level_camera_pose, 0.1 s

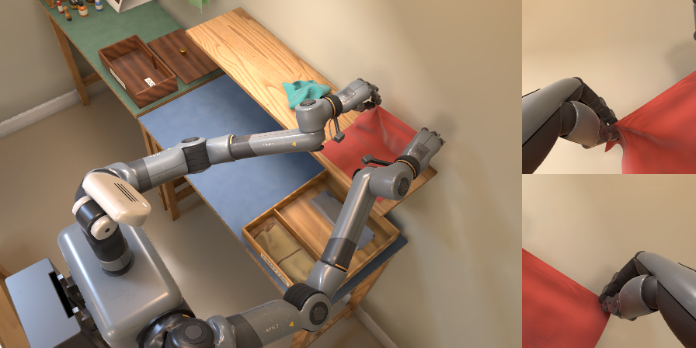R 487 922 755, 51 65 56, 48 -76 45, 0, tips 15 46 123, 24 51 125, 6 51 127, -13 47 121. L 368 927 900, 67 64 37, -52 77 -37, 0, tips 16 -39 125, 24 -55 126, 6 -53 127, -13 -48 121. Base. Camera 2259, 4 82 57, 100 -5 0
R622731439551565556548424545000t500500500i500500500m500500500r500500500 L592732475567564537448577463000t500500500i500500500m500500500r500500500 B500500500

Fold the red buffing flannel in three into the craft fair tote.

R622738439549568554550427547000t506531484i499482491m500486492 L592739475565568535445573461000t506464482i498522490m500514492r499499500
